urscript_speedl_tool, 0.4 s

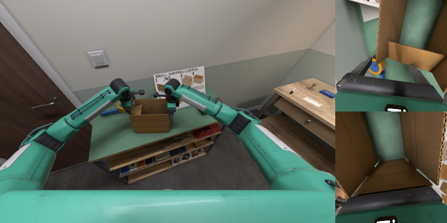R 24 555 478, 1 100 0, 1 0 100, 90. L -228 519 515, -1 93 36, 0 36 -93, 108. Base. Head 0 48. Camera 690, 0 75 67, 100 0 0

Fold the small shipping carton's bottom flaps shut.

speedl(in_tool([-0.016, 0.019, -0.044, -0.27, 0.00, 0.00]), a=5) # right
rq_move(17) # right
speedl(in_tool([0.000, 0.001, 0.002, 0.00, 0.00, 0.00]), a=5) # left
rq_move(1) # left
set_base([0.000, 0.000, 0.000])
set_head([0.00, 0.00])
